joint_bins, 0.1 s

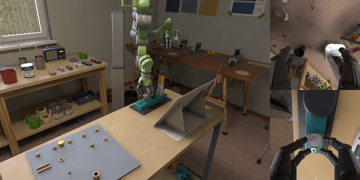R joints 89 -20 30 104 117 152 69, 86 -499 100, 0 0 -100, 75 -66 0, 39, tips 18 -27 147, 18 28 147, -18 21 145, -18 -20 145. L joints 38 -11 76 53 106 164 158, 415 456 233, 0 0 -100, 0 -100 0, 126, tips 18 74 147, 18 -74 147, -18 -74 147, -18 74 147. Torso joints 810. Base. Camera -43 -1734 751, 4 90 -44, 100 -4 2

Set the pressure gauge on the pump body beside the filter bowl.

128 128 127 129 127 129 134 49 128 129 128 128 128 128 128 128 128 128 129 128 128 128 128 128 128 128 128 255 128 128 128 128 128 128 128 128 128 128 128 128 128 128 128 128
